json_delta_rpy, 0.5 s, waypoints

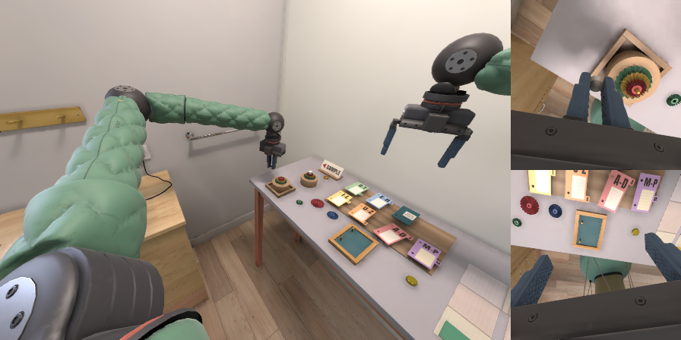R 696 -57 313, 0 0 -100, 0 -100 0, 110. L 755 391 99, 0 0 -100, -1 -100 0, 15. Camera 136 54 524, 69 48 -54, 57 -82 0

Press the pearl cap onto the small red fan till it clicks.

{"right": {"position": {"x": 0.2, "y": 0.4, "z": -0.3}, "rotation": {"roll": 0.0, "pitch": 0.1, "yaw": 0.1}}, "left": {"position": {"x": -12.9, "y": -60.7, "z": -6.6}, "rotation": {"roll": -0.2, "pitch": 0.0, "yaw": 0.0}, "grip": 0.00}}
